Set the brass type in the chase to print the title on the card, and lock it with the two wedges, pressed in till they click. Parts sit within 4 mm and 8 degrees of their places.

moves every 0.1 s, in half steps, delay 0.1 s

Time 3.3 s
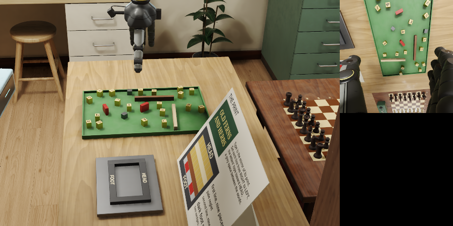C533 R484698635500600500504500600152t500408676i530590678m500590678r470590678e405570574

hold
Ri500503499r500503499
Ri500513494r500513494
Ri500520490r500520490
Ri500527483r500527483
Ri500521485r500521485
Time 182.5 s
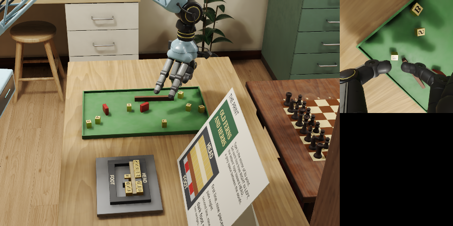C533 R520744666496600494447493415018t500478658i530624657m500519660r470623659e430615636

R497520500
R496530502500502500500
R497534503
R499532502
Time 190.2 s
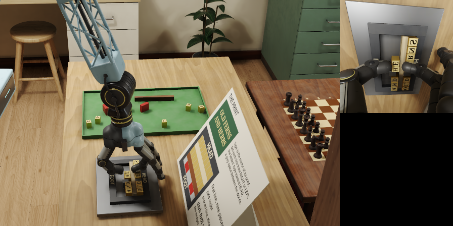C533 R479750547507600500599493512020t500478658i530595676m500521661r470595676e420578554

R483450530500518500500t500501500i500517491m500498500r500519489
R468464554500532500500i500516490r500516489
R460478571502540501500i500514490r500513490e460478545
R459488575502544501500i500511491r500510492e468482533
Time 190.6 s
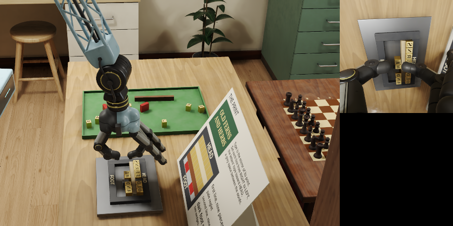C533 R475741554507600500600493499019t500478658i530613667m500520661r470614666e411572561

R459496572500544500500i500507494e474488528
R460500573500542500500r500503497e479490529
R459500575502540501500i500502498e481492529
R460500571502540501500r500501499e483494527
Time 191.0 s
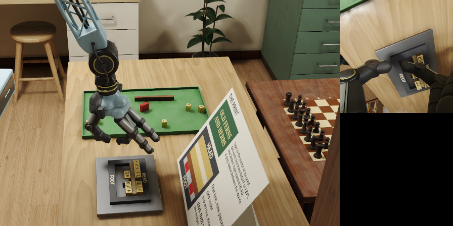C533 R467739570507600497594492467018t500478658i530623658m500520661r470623658e405569568

R461500569500540500500e485496524
R463500570500540500500e485496531
R461500569502540501500
R461504569502540501500
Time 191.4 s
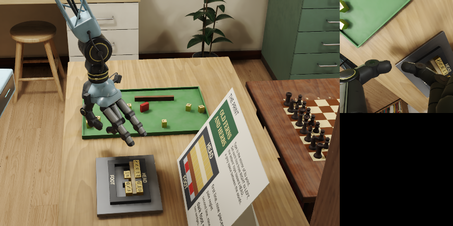C533 R458739585506600495580492441018t500478658i530624657m500520661r470625657e401568575

R463504568502540501500
R463504568500540500500
R461508569500542500500
R460516573500542500500
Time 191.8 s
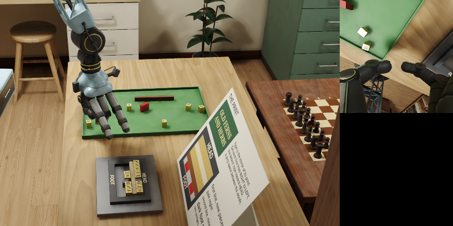C533 R450740600504600494559493419018t500478658i530624657m500520661r470625657e397568586

R462520572502540501500
R471516554502532501500
R482510532500520500500
R491504514
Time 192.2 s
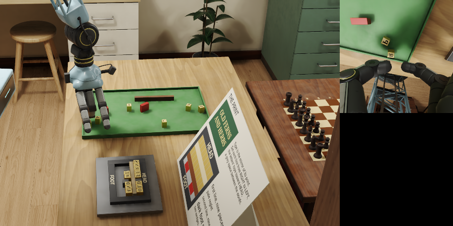C533 R442743614502600493533493406018t500478658i530624657m500520661r470624657e395570597

hold
R500500500
hold
hold
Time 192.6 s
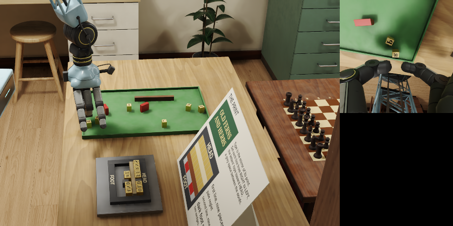C533 R441744616502600493530492405018t500478658i530624657m500520661r470624657e395570599

R503508500
R506518499503498500500
R506528499
R504534498500496500500
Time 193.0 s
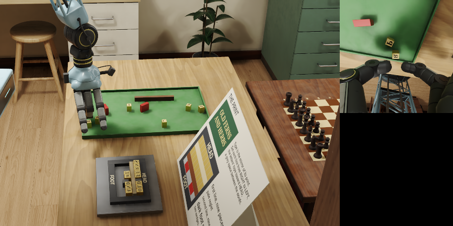C533 R441746616502600493531493405018t500478658i530624657m500520661r470624657e397571600

R503532500
R503526500
R501518498
R498510499
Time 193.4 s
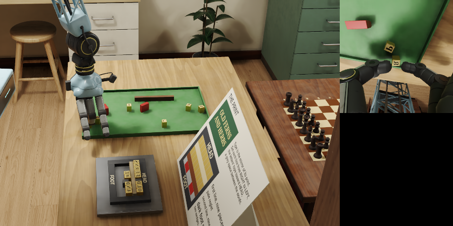C533 R442753616502600493532493406018t500478658i530624657m500520661r470624657e403575604

R500504500
hold
R500500500
hold
Rt500501500m500498500
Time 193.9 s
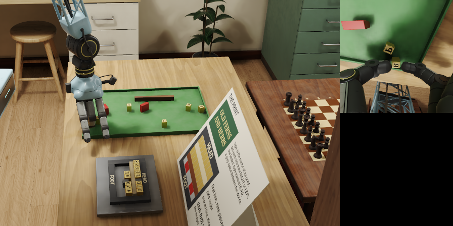C533 R442754616502600493532493406018t500478658i530624657m500520661r470624657e404576604

Rt500505500m500494500
hold
Rt500505500m500494500
Rt500499499m500498498
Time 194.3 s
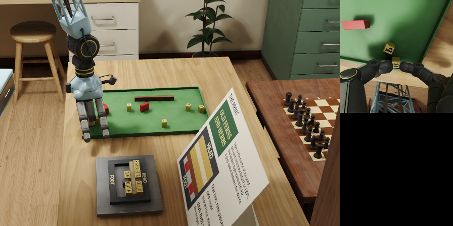C533 R442754616502600493532493406011t500481658i530624657m500516661r470624657e404576604

Rt500501498i500497502m500495497r500497502
Rt500502498i500493506m500494497r500493506
R500498500i500493506r500493506
R500496500t500503499i500493505m500495498r500493505
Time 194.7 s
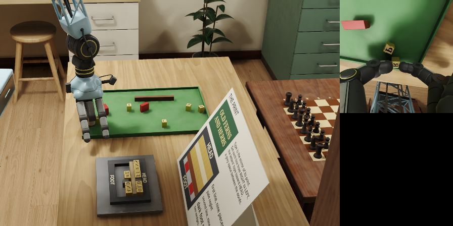C533 R442754616502600493532493406010t500481658i530620660m500515660r470620661e404576604

R500492500t500504498i500492506m500494497r500492506
R500486500t500505498i500492505m500493497r500492505
R500472497t500506497i500492505m500492496r500492505
R500458497i500492505r500492505
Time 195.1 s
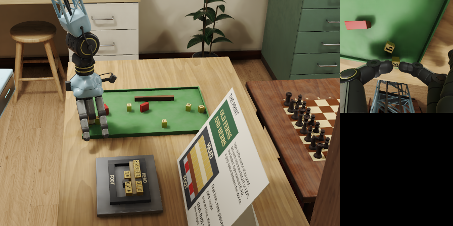C533 R442752616502600493532493406010t500481658i530611667m500514660r470611667e403575603

R504450493500496500500i500492505r500492505
R510450482500490500500i500492504r500492504
R523464459500476500500i500492504r500491504
R534480437499462502500i500493504r500493504
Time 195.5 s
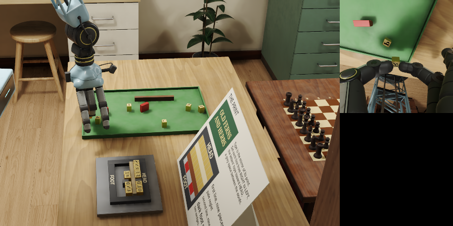C533 R444742613503600494537493408009t500481658i530601673m500514660r470601673e395569596

R537490427499454502500
R537496427500454500500
R537498427500456500500
R538500428500456500500e518502466
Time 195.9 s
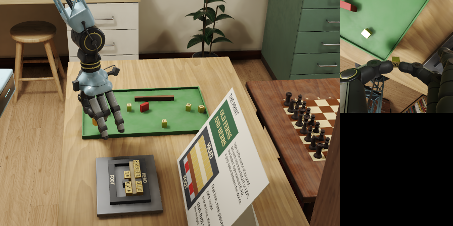C533 R452740598504600495566493425009t500482658i530595676m500514660r470595676e397568585

R540500427498456499500e514502473
R538498428498456499500e516504474
R538498425498456499500e517506470
R538502425500456500500e520506470
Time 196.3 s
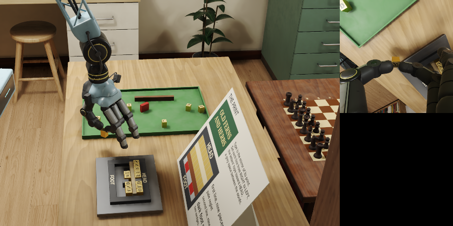C533 R460740582506600497586493450009t500482658i530595676m500514660r470595676e401568577

R538504425500454500500e524510468
R541504425498454499500e527510468
R539506424498454499500e530512467
R538512425498454499500e535516467
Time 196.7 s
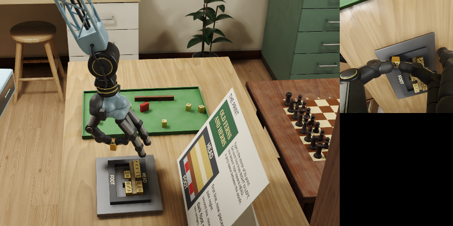C533 R469740566507600499598493482009t500482658i530595676m500514660r470595676e406570570

R538516428498456499500e536520465
R529514446498468499500e530518470
R517510467500480500500e518512478
R506504487e508506491
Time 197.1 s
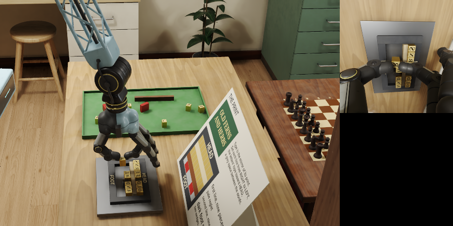C533 R476744553507600501599493510009t500482658i530595676m500514660r470595676e413574562

R503500497498498499500
hold
hold
R504508501
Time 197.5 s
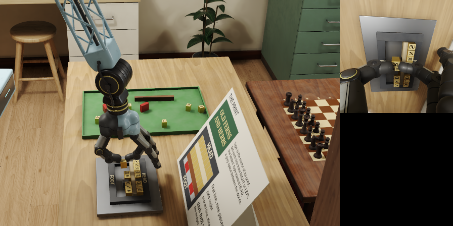C533 R476744552507600501599493512008t500482658i530595676m500514660r470595676e414574562

R507516501
R507522501
R506524499
R503524500
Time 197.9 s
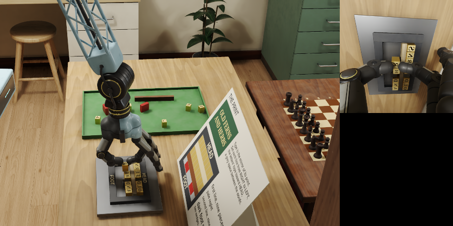C533 R477747552507600500599493512008t500482658i530595676m500514660r470595676e417576561

R504520498
R503514497
R503508497
hold
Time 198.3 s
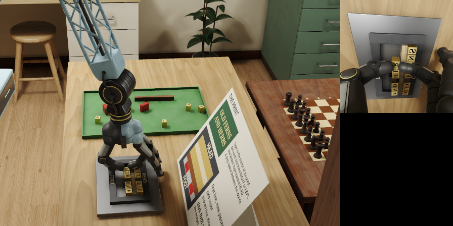C533 R478751552507600500599493512008t500482658i530595676m500514660r470595676e421579561

hold
Rt500504498m500494497
Rt500501499m500498499
Rt500499500m500501500
